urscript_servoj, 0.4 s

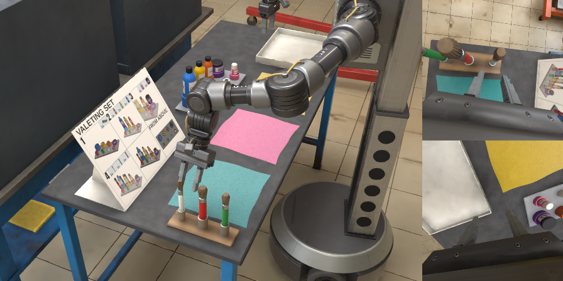R joints 106 52 -116 132 -73 -2 8, 393 -331 192, 0 0 -100, 35 94 0, 59. L joints 74 65 -86 79 -75 -29 172, 508 645 120, 14 40 -91, 94 -33 0, 37. Torso joints 803. Base. Camera 217 1698 1110, 16 -78 -60, -98 -21 0
servoj([1.8513, 0.9139, -2.0324, 2.3070, -1.2796, -0.0322, 0.1318]) # right
rq_move(119) # right
servoj([1.2845, 1.1413, -1.5051, 1.3704, -1.3006, -0.5068, 3.0089]) # left
rq_move(168) # left
set_torso([0.803])
set_base([0.000, 0.000, 0.0000])

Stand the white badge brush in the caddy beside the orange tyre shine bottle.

servoj([1.2762, 1.1379, -1.5096, 1.3254, -1.2634, -0.4960, 2.9570]) # left
